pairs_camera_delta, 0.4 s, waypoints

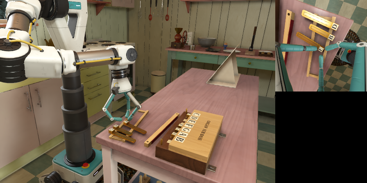R -47 139 841, 12 96 24, -75 -8 66, 29, tips 0 -21 167, 18 11 167, -18 10 167. Base. Camera 438, 1 -94 -35

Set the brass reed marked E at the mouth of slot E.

position x=+0 y=+19 z=+7 rotation rx=+0.2 ry=+0.1 rz=-0.1 grip=-1 thumb thumb_x=+0 thumb_y=+0 thumb_z=+0 index index_x=+0 index_y=+0 index_z=+0 middle middle_x=+0 middle_y=+0 middle_z=+0 | base forward=+0 left=+0 turn_left=+0.0
